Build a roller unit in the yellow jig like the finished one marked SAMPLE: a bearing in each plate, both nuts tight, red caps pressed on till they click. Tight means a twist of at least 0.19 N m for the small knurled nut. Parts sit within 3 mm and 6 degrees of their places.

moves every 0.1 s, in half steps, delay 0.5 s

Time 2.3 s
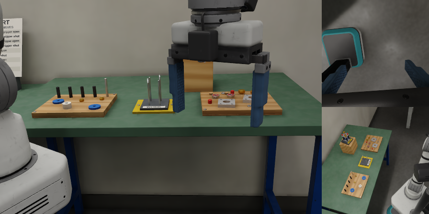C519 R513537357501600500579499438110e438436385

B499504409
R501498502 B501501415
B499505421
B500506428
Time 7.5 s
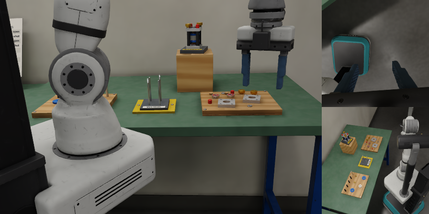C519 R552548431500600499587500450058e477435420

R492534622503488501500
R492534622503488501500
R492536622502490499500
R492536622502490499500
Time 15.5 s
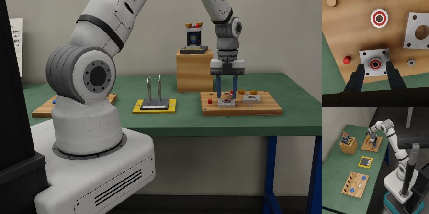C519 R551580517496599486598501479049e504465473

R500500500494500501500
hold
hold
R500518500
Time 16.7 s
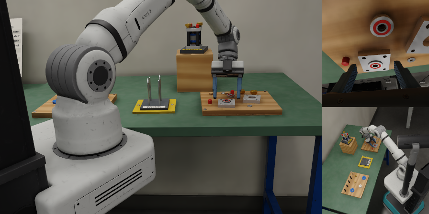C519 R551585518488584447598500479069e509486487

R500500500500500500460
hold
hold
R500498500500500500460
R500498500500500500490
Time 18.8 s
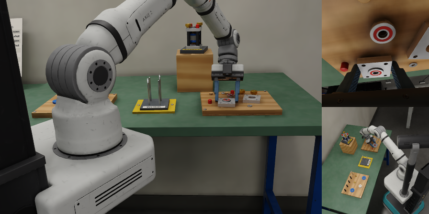C519 R551584518488584447598500479057e509486487

R397458534498496501500
R395464535500496500500
R395468535500494500500
R394472533499494503500
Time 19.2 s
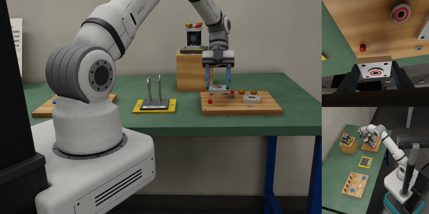C519 R538570522490584447598500482057e500474486

R395474535499494503500
R397478534500494500500
R402482531500496500500
R428486523500496500500
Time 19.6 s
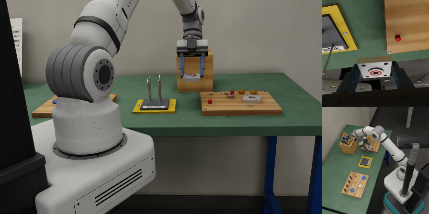C519 R519563529492584447599500485057e490469487

R456492516
R479496508
hold
hold
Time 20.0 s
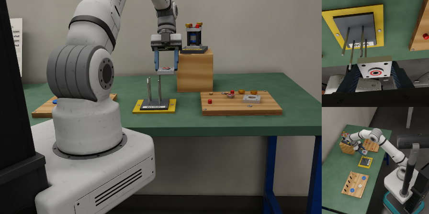C519 R494558537495584446599500490057e475465489

hold
hold
R499512482
R500522468498500501500
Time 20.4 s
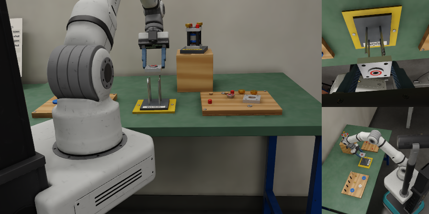C519 R488557539495584446600500491057e472465490

R499526475
R499524491
R499522498
R500516500
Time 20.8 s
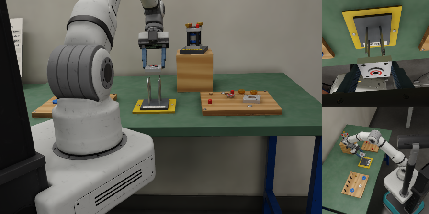C519 R488558538495584446600500491057e472464490

R500508500
hold
hold
hold
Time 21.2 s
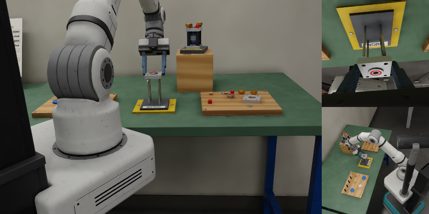C519 R488563534495584445600500491057e472465490

hold
R500518500
R500538500
R500554500
R500562500
R500568500
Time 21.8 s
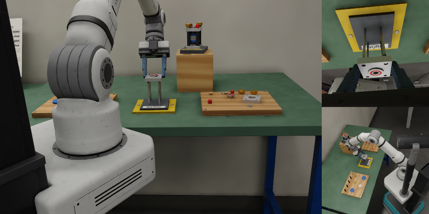C519 R488565534495584446600500491057e472465490

R500566500
R499552498
R499534498
hold
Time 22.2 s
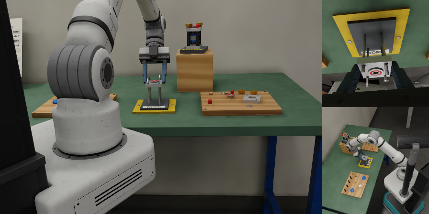C519 R488572534495584445600500491057e473469493

R500502500
hold
hold
R500500500500500500514
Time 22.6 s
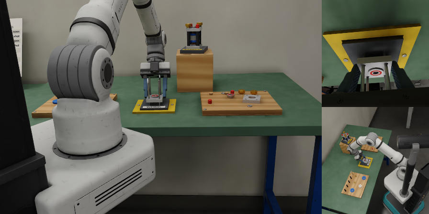C519 R488586534495584445600500491057e475476498

R500500500500500500509
hold
hold
hold
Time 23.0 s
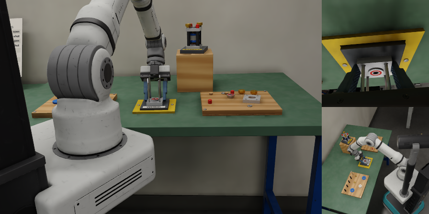C519 R488587534495584446600500491057e475477499

hold
R499486498
R500466500
R500434500
R500408500
R498388501
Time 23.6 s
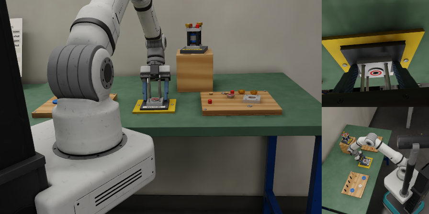C519 R488587535495584446600500491066e475477499

R490384503504500500460
R458402519515500498460
R421430536526500497460
R396462548533500497464
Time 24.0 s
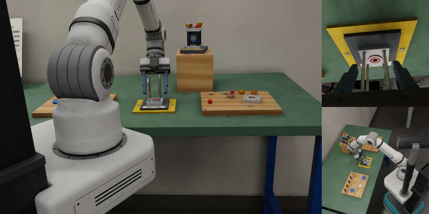C519 R488577535495584446600500491066e474473496

R387484551537500497500
R383502553540500498500
R384514555540500498500
R389530552538500499500
